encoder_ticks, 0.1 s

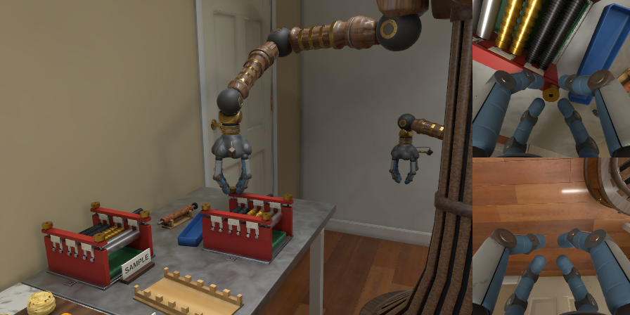R joints -50 -24 51 117 18 -101 -66, 421 -357 725, 0 -1 -100, 32 95 -1, 31, tips 0 -25 178, 26 0 179, 0 26 178, -26 0 179. L joints 7 91 118 111 -80 -64 162, 376 671 908, 1 0 -100, -22 98 0, 37, tips 0 28 179, 29 0 179, 0 -28 178, -29 0 179. Torso joints 413. Base. Camera -685 1362 1309, 81 -54 -23, -56 -83 -3
1476,1778,2627,3377,2254,904,1298,31,0,-25,178,26,0,179,0,26,178,-26,0,179,2128,3085,3387,3312,1138,1318,3894,37,0,28,179,29,0,179,0,-28,178,-29,0,179,413,0,0,2048

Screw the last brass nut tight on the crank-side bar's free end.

1476,1779,2627,3376,2254,904,1298,31,0,-26,178,27,0,179,0,25,178,-26,0,179,2128,3083,3385,3307,1131,1317,3906,37,0,28,179,29,0,178,0,-28,178,-29,0,179,413,0,0,2048
